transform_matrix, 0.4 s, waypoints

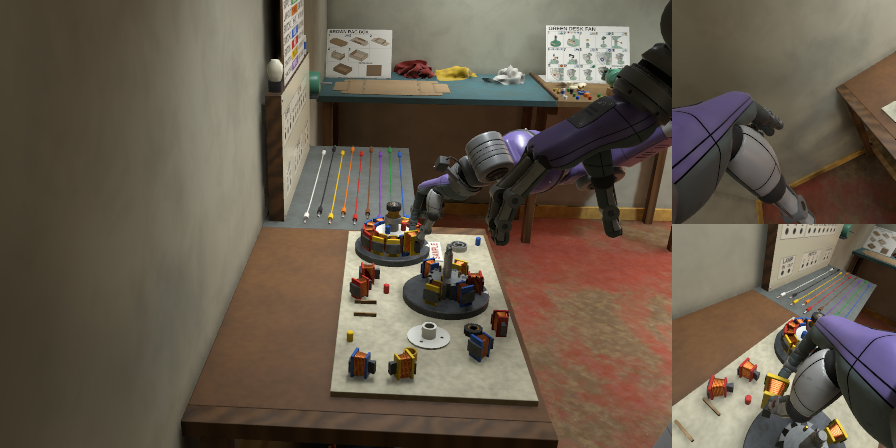R 483 -331 156, 34 8 -94, 27 -96 1, 12, tips 15 27 124, 16 64 125, 7 45 63, -10 43 56. L 420 242 415, 0 0 -100, -100 0 0, 96, tips 15 12 123, 21 -106 124, 4 -106 125, -13 -107 122. Base. Camera 645 870 684, 0 -92 -39, -100 0 1
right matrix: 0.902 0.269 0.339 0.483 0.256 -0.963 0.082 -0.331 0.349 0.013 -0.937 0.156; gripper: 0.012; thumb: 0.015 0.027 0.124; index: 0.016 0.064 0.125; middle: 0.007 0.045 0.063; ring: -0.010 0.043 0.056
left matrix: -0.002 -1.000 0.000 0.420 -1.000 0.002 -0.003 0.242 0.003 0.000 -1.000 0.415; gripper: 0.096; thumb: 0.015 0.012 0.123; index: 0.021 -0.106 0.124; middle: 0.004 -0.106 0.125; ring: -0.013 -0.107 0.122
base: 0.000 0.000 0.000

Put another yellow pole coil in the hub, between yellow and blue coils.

right matrix: 0.938 -0.059 0.341 0.412 -0.053 -0.998 -0.028 -0.376 0.342 0.008 -0.940 0.127; gripper: 0.000; thumb: 0.016 0.041 0.120; index: 0.017 0.050 0.121; ring: -0.010 0.044 0.056
left matrix: -0.002 -1.000 0.000 0.420 -1.000 0.002 -0.002 0.242 0.002 0.000 -1.000 0.415
